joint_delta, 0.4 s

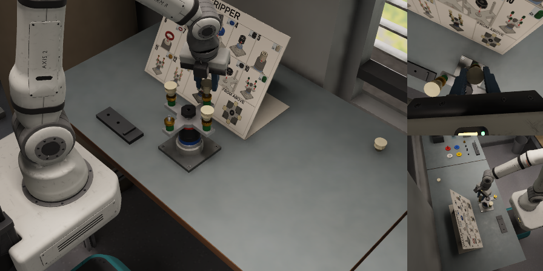R joints 20 7 126 14 40 -58, 459 -104 188, 18 11 -98, 47 -88 -1, 30. Torso joints 517. Base. Camera -301 -833 1068, 50 49 -71, 70 -72 0

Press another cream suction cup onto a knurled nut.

R500512506505483494490 B500500500
